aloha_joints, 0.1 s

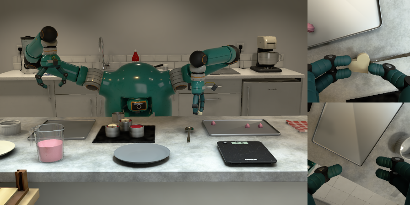R joints 153 102 -91 106 119 -113 96, 398 -363 190, 0 0 -100, 57 -82 0, 55, tips 0 -36 135, 12 36 135, -12 36 135. L joints 148 84 -108 101 -65 88 25, 500 288 83, 0 0 -100, 96 -29 0, 26, tips 0 23 129, 12 -20 131, -12 -19 131. Torso joints 374. Base. Camera 2003 127 448, -98 -2 -21, -2 100 -1
[2.581, 1.463, -1.893, 1.769, -1.132, 1.532, 0.440, 0.20, 0.000, 0.023, 0.129, 0.012, -0.020, 0.131, -0.012, -0.019, 0.131, 2.669, 1.772, -1.586, 1.857, 2.077, -1.971, 1.677, 0.43, 0.000, -0.036, 0.135, 0.012, 0.036, 0.135, -0.012, 0.036, 0.135, 0.374, 0.000, 0.000, 0.000]

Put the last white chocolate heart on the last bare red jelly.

[2.537, 1.342, -1.826, 1.733, -1.115, 1.515, 0.223, 0.18, 0.000, 0.021, 0.128, 0.012, -0.018, 0.130, -0.012, -0.018, 0.130, 2.669, 1.772, -1.586, 1.857, 2.077, -1.970, 1.676, 0.43, 0.000, -0.036, 0.135, 0.012, 0.036, 0.135, -0.012, 0.036, 0.135, 0.374, 0.000, 0.000, 0.000]
